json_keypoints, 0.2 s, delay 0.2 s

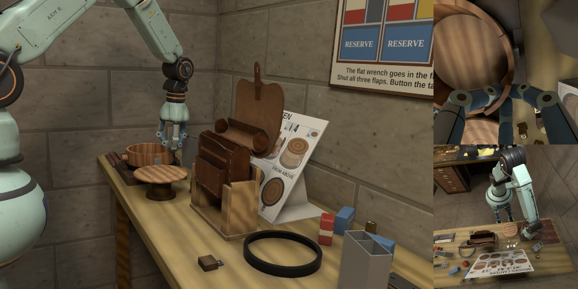R 483 98 88, -4 4 -100, 62 -78 -6, 7, tips 0 -12 147, 9 5 146, -10 6 146. Base. Camera -121 -909 377, 60 77 -23, 79 -61 4
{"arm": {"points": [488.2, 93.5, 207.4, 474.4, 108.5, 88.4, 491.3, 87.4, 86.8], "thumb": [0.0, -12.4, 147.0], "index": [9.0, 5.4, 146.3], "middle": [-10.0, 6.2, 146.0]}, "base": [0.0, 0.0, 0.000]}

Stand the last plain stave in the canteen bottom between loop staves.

{"arm": {"points": [487.8, 93.5, 194.0, 476.2, 105.8, 74.8, 488.7, 90.3, 73.7], "thumb": [0.0, -6.8, 144.8], "index": [5.7, 1.1, 144.7], "middle": [-8.8, 3.4, 145.0]}, "base": [0.1, 0.0, 0.000]}
